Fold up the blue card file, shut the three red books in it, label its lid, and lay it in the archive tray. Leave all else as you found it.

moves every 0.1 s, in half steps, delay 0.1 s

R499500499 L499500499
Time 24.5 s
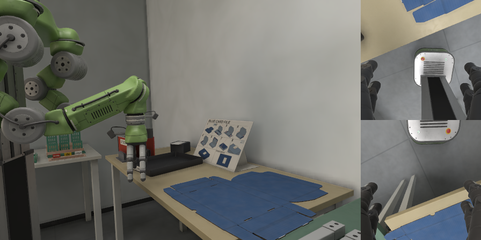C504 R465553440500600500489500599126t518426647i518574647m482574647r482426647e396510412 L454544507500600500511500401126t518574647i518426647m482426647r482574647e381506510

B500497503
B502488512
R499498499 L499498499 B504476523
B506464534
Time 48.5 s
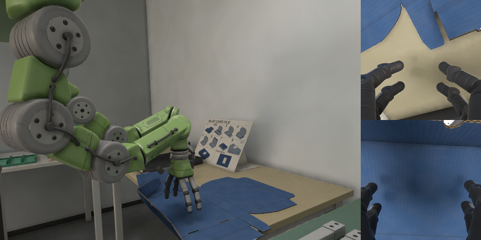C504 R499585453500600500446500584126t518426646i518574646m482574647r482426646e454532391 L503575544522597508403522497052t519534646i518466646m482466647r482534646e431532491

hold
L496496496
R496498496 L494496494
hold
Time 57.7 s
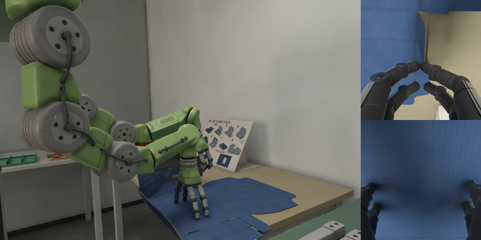C504 R506593459500600500453500588126t519426646i518575646m482575647r482426646e459534398 L525576522523597512454500589000t518506647i518492647m482492647r482512646e442527482

Rm500499500 L489500494r500495500
L487500493r500495500
Ri500498501r500505501 L483496492r500495500
L479490488499502501500t500497499i500505498m500504499r500497499
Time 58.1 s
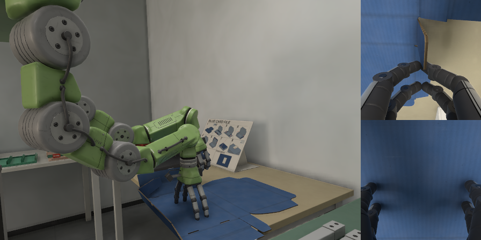C504 R506593459500600500453500588126t519426646i518574646m482574646r482426647e459534398 L522575521523597512454500589000t518506647i518493648m482494647r482508647e440529481

L473488482499504504500t500495498i500508497m500507497r500495498
Rt500505502m500499501 L470486479499504504500t500490495i500514493m500514493r500488494
L469488475497502506500t501480488i500529482m500529481r500473483
Rm500498501 L466492472496498507500t501471480i500540468m500540468r500461470
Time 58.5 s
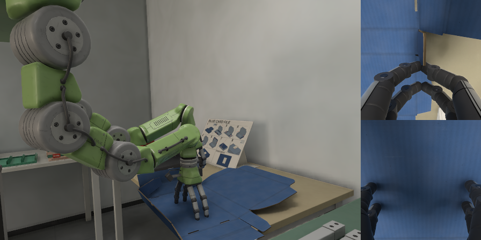C504 R506593459500600500452500588126t519426647i518575646m482575646r482426646e459534398 L517572516521597510456500590000t518504646i518495647m482496646r482507646e436532479

Rr500504502 L464496471496496507500t501471480i500541468m500540468r500461470
Ri500497502 L464500474496494507500
L464506474496492507500
L464510474496490507500i500541468
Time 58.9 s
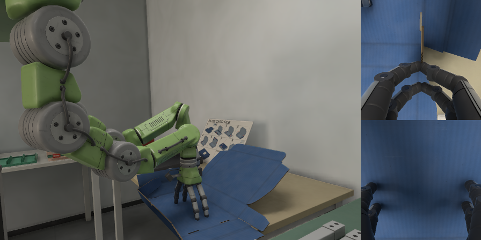C504 R506593459500600500452500588126t519426647i518574647m482575646r482426646e459534398 L509572511517598509452500588000t518503646i518495647m482497646r482506645e432535476

Ri500497501r500505502 L470510479497492506500
Lt501473482i500540469m500538471r500463473
Rm500497501 L496506496t501476485i500536475m500534476r500468478
Lt501480488i500531480m500529481r500473483
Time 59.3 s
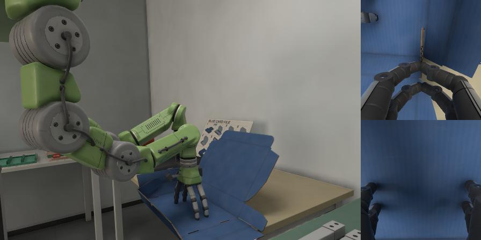C504 R506593459500600500452500588126t519426647i518574647m482574646r482426646e459534398 L506572508515599509449500586000t518503646i518494647m482497646r482506646e430536474

Lt501484491i500525485m500523486r500478488
Lt501488494i500520490m500517491r500484492
Rt500506500i500495500m500495500r500506501 L494506497t501493497i500513494m500511495r500490496
Rt500510500i500490500m500490500r500510500 L483514489497496503500t501495498i500511495m500508496r500493497
Rt500513500i500487500m500487500r500513500 L470522482497494506500m500508496
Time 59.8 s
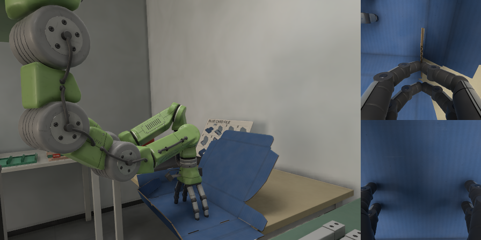C504 R506593459500600500452500588126t519426646i518574646m482574646r482426646e459534398 L505573508514599508449500586000t518503646i518495647m482497646r482508646e429537474

Rt500515501i500485501m500484501r500515501 L466528481497496506500t501495498
Rt500514502i500483502m500483502r500516502 L467534482497498506500
Rt500513502i500483502m500483502r500517502 L473534485496498504500
Ri500483502m500483502r500516502 L479534488496500504500
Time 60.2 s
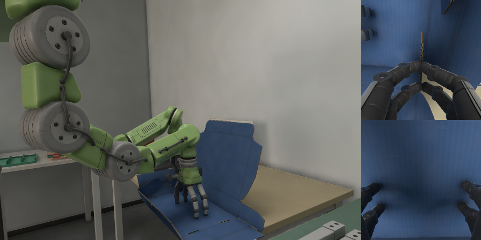C504 R506593459500600500453500588116t519434645i518566645m482565645r482435645e459534398 L498578504510599507446500584000t518504646i518494647m482496646r482508646e424540471

Rt500510502i500483502m500483502r500516502 L487532493
Rt500510501i500484501m500484501r500516501 L494528497500500503500
Rt500510501i500485501m500485501r500515501
Rt500510501i500485501m500486501r500515501e497524497 Li500510496e496502499
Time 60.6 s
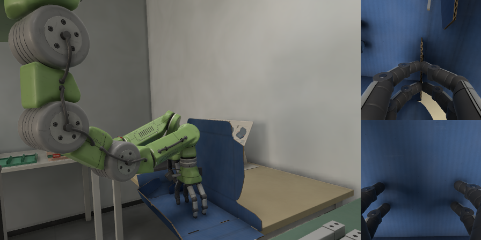C504 R506592459501600501453500588099t518440646i518555646m482553646r482444646e459534398 L496581503509599506447500585000t518504646i518494647m482497645r482507646e423541471

Rt500510501i500485501m500486501r500515501e497534497 L497520500e496500499
Rt500511501i500486501m500486501r500515501
Rt500511500i500486501m500487501r500514501
R497506494t500511500i500487501m500488500r500513501
